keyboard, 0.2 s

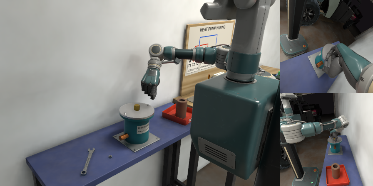R 71 449 1036, -1 100 -5, -26 -5 -97, 2, tips 17 34 106, 18 58 108, 7 45 63, -10 43 56, -22 42 51. Camera 1407, 1 38 93, 100 -2 0

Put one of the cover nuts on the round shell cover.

> a6 r2 s4 q8 x2
